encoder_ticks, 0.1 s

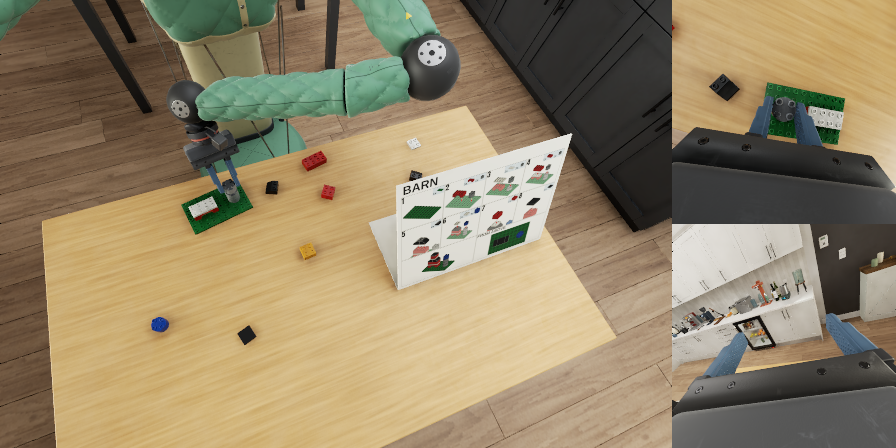R joints 56 57 -9 131 46 -76 -136, 689 -381 677, 99 15 -7, 14 -98 -14, 110. L joints 82 11 -108 124 -136 97 124, 541 -137 75, 54 7 -84, 12 -99 0, 30. Torso joints 679. Camera 1038 -110 857, -35 21 -91, 39 92 6
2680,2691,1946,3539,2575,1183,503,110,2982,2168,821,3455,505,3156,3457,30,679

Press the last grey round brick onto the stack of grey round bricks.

2680,2691,1947,3539,2575,1183,503,110,2978,2167,817,3453,498,3153,3456,19,679
